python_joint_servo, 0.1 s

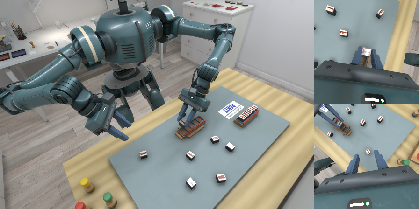R joints 40 74 -25 120 -86 75 -11, 438 -276 987, 38 44 -81, 76 -65 0, 45. L joints 88 24 -94 91 -79 52 -22, 481 -52 903, 4 -57 -82, -100 -8 1, 26. Torso joints 340. Base. Camera 774 -378 1406, -60 42 -69, 61 79 -6
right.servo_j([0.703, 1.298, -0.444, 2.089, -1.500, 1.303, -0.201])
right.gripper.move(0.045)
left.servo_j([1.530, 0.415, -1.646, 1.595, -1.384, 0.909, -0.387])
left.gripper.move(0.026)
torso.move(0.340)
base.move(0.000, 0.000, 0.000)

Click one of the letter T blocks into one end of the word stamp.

left.servo_j([1.491, 0.413, -1.625, 1.547, -1.342, 0.943, -0.530])
left.gripper.move(0.000)
